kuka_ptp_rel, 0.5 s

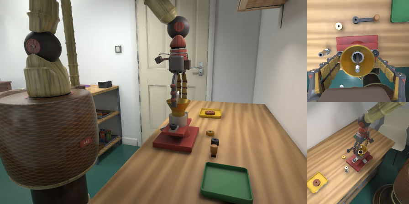R joints -21 11 35 94 0 39 17, 525 194 168, 0 0 -100, 7 -100 0, 110. Torso joints 263. Base. Camera 755 -520 346, -42 88 -23, 91 42 -3

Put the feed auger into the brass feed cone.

PTP_REL {A1 0.01, A2 -0.87, A3 -0.59, A4 0.22, A5 0.00, A6 1.23, A7 -0.01}
GRIP(113.1)
